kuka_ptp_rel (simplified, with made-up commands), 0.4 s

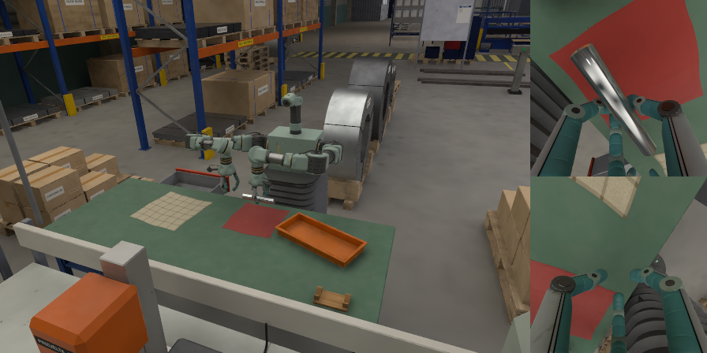R joints 103 60 -86 132 -116 120 39, 354 -266 940, -1 0 -100, -99 11 1, 38, tips 0 -27 146, 23 13 147, -23 13 147. L joints 103 5 -89 99 -113 110 58, 411 -65 942, 0 1 -100, 100 -2 0, 15, tips 0 22 146, 8 -10 142, -7 -10 142. Torso joints 265. Base. Camera 1831 589 1814, -83 -36 -43, -38 92 -3

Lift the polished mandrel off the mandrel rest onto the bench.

R: PTP_REL {A1 0.02, A2 0.06, A3 0.03, A4 0.09, A5 0.02, A6 0.01, A7 0.03}
R: GRIP(37.5)
L: PTP_REL {A1 0.02, A2 -0.02, A3 0.02, A4 0.07, A5 -0.01, A6 0.02, A7 0.08}
L: GRIP(0.2)
SET_base({forward 8.4, left -12.7, turn_left 2.90})
